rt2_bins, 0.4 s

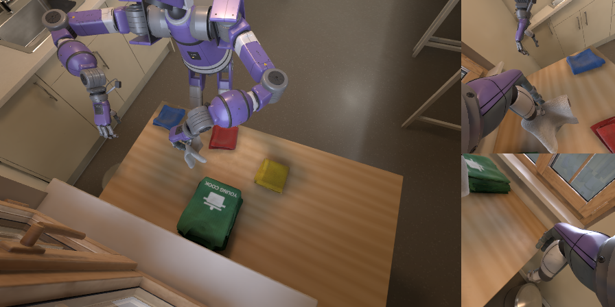R 463 -247 982, 0 0 -100, 99 17 0, 55, tips 15 12 124, 21 81 125, 4 82 125, -12 82 122. L 494 83 1004, 0 0 -100, -7 100 0, 3, tips 14 -32 125, 22 -51 126, 3 -49 126, -12 -47 121. Base. Camera 887 414 1816, -41 -16 -90, -20 98 -8

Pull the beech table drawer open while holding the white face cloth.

0 128 128 128 128 128 128 110 128 128 128 128 128 128 128 128 128 128 128 128 128 128 128 128 128 128 255 128 128 128 128 128 128 128 128 128 128 128 128 128 128 128
